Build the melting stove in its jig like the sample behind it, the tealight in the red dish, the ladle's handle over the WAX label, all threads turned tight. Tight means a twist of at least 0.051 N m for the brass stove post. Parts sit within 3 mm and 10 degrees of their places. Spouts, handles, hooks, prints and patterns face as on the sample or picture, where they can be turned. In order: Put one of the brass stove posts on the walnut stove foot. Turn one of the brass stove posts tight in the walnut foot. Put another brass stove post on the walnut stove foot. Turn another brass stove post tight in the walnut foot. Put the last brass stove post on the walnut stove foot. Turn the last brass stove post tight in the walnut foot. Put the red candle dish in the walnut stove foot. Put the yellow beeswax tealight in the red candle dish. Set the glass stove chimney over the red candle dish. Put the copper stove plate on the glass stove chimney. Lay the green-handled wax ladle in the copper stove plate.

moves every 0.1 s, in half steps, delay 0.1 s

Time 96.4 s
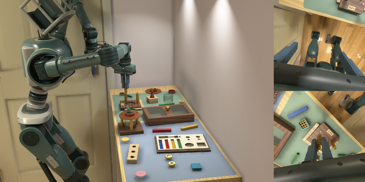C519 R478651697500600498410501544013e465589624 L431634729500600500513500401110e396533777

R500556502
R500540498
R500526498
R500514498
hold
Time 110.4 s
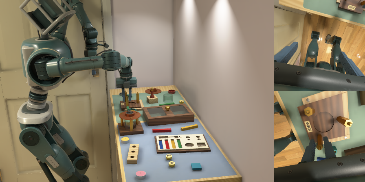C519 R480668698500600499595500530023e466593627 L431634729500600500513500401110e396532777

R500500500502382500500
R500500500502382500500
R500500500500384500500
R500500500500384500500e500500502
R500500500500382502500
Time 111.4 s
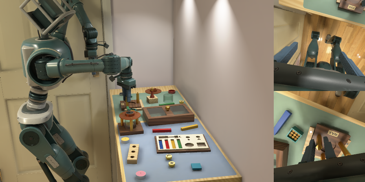C519 R480668698500600499424501565018e466597626 L431634729500600500513500401110e396532777

R500500500500484500495
hold
R500500500500500500496
hold
R500500500500500500496
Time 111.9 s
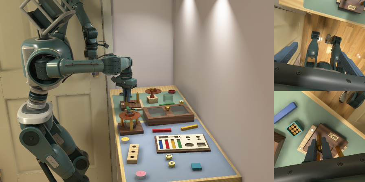C519 R480668698500600499419501559013e466597625 L431634729500600500513500401110e396532777

hold
R500500500500518500500
R500500500500564500500e500492502
R500500500498600500500 Le500500500
R500500500498614500500e499490506
R500500500500616500500 Le496506503
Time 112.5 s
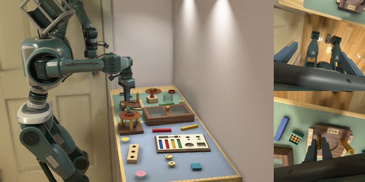C519 R480668698500600499470501595013e466596626 L431634729500600500512500401110e396533777

R500500500498618500500
R500502500498618500500
R500502500498618500500
R500502500498616500500
R500502500498616498500
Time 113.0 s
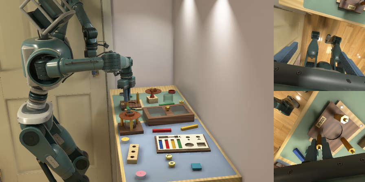C519 R480668698500600499571500571013e466594626 L431634729500600500513500401110e396532777

R500502500498616500500
R500502500498616500500
R500502500498618500500e499486506
R498502500498618500500
R498502500496616501500
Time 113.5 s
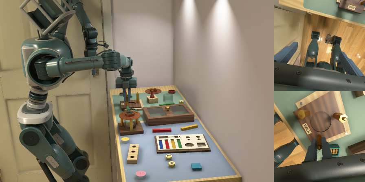C519 R480668698501600500595499470013e466592627 L431634729500600500513500401110e396532777

R498502500496616501500
R498502500498616500500
R498502500498616500500
R498502500498616502500e499488506
R500502500498618500500
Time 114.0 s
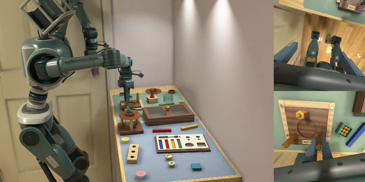C519 R480668698501600499518499402013e466590628 L431634729500600500512500401110e396532777

R498502500498618500500
R498502500498618500500
R498502500498616500500
R498502500498616500500e497486509
R498502500498600502500
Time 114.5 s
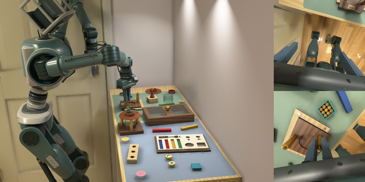C519 R480668698501600499421500439013e465586629 L431634729500600500513500401110e396532777

R498502500498554502500
hold
hold
R498502500498500500510
hold
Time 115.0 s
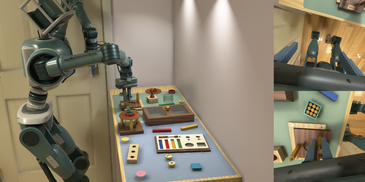C519 R480668698501600499408500460014e465585629 L431634729500600500513500401110e396533777

hold
hold
R502498500500496502500
R502500500500468502500
R500500500500432500500
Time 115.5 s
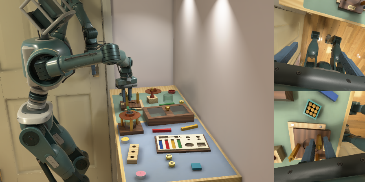C519 R480668698500600499413499451023e465586630 L431634729500600500513500401110e396533777

R500500500502412500500
R500500500502408500500
R500500500500406500500
R500500500500408500500e500502500
R500500500500438500500
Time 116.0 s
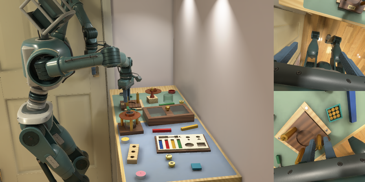C519 R480668698500600498478499402023e465589629 L431634729500600500513500401110e396533777

R500500500500476500500
hold
R500500500500500500495
hold
R500500500500500500495
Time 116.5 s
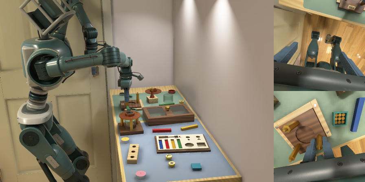C519 R480668698500600498489498401018e465589629 L431634729500600500513500401110e396533777

hold
R500500500500500500496
hold
R500500500500502500500
R500500500500524500500
R500500500500550500500
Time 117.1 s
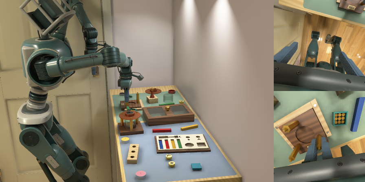C519 R480668698500600499482499402013e465588628 L431634729500600500513500401110e396533777

R500500500500566500500
R500500500500570500500
R500500500498566500500
R500500500498560500505
R500500500498552500500
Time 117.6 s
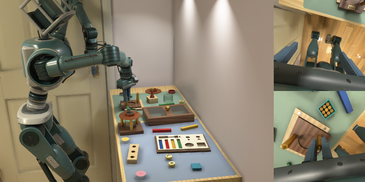C519 R480668698500600499430499429013e465587629 L431634729500600500513500401110e396533777

R502500500498544500500
R502500500498528500505
R500500500498514500500
hold
hold
